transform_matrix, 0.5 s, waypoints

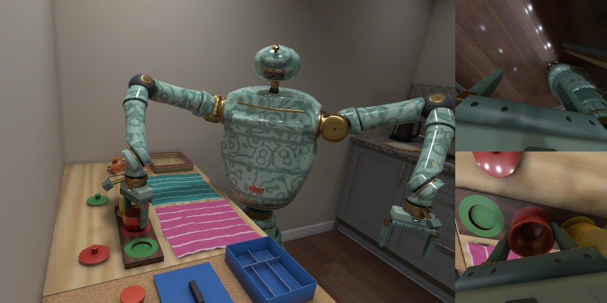R 501 -314 54, 1 -1 -100, -35 -94 0, 77. L 286 497 76, 0 0 -100, 0 -100 0, 110. Base. Camera 1156 176 537, -92 -29 -28, -33 94 10
right matrix: 0.938 -0.346 0.005 0.501 -0.346 -0.938 -0.007 -0.314 0.007 0.005 -1.000 0.054; gripper: 0.077
left matrix: 1.000 0.000 -0.001 0.286 0.000 -1.000 0.000 0.497 -0.001 0.000 -1.000 0.076; gripper: 0.110
base: 0.000 0.000 0.000

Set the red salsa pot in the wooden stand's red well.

right matrix: 0.939 -0.343 0.003 0.502 -0.343 -0.939 -0.009 -0.314 0.006 0.007 -1.000 0.045; gripper: 0.072
left matrix: 1.000 0.000 0.000 0.286 0.000 -1.000 0.000 0.497 0.000 0.000 -1.000 0.077
